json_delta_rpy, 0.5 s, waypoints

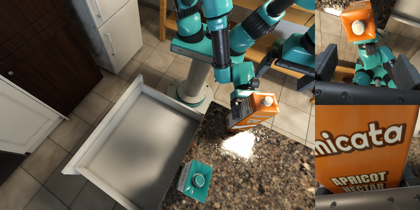R 606 246 1017, 93 33 -15, 33 -94 0, 70. L 584 221 1227, 0 0 -100, 0 -100 0, 94. Camera 931 27 1549, -39 -19 -90, -41 91 -1

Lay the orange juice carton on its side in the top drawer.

{"right": {"position": {"x": 9.2, "y": -30.4, "z": 22.0}, "rotation": {"roll": -2.8, "pitch": 3.8, "yaw": -3.9}, "grip": 0.69}, "left": {"position": {"x": 0.0, "y": 0.1, "z": 0.0}}}
